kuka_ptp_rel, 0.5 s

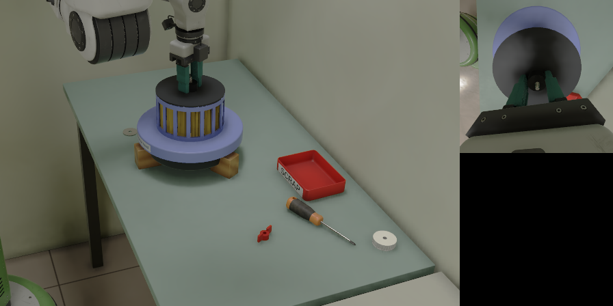R joints -137 89 109 90 -89 -71 71, 320 488 216, 1 0 -100, 42 91 0, 37. Torso joints 513. Base. Camera 760 -981 998, -18 82 -54, 97 24 3

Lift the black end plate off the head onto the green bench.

PTP_REL {A1 -0.30, A2 1.03, A3 -1.08, A4 0.65, A5 -0.86, A6 -1.01, A7 -0.03}
GRIP(23.4)
